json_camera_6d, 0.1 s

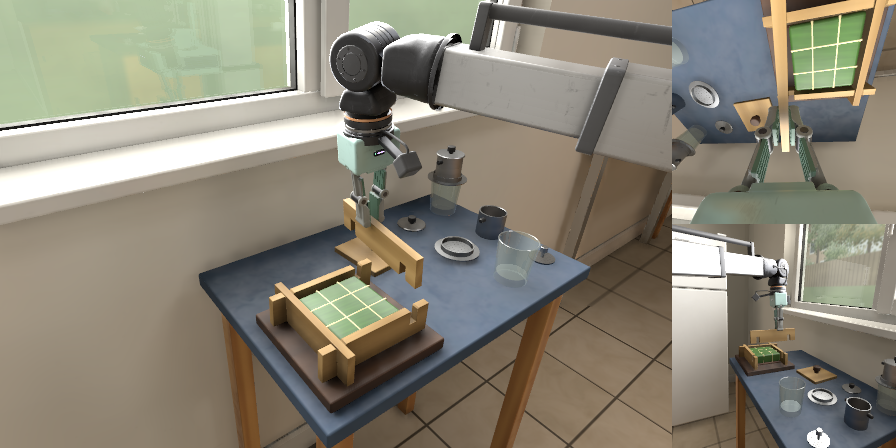R 51 -16 675, 6 83 56, -86 32 -38, 11. Base. Camera 492, 2 -88 -48
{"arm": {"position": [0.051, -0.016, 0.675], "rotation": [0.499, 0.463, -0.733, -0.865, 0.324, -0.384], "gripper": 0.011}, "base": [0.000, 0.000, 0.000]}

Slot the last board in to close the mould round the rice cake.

{"arm": {"position": [0.060, 0.018, 0.686], "rotation": [0.579, 0.402, -0.709, -0.815, 0.274, -0.511], "gripper": 0.000}, "base": [0.000, 0.000, 0.000]}
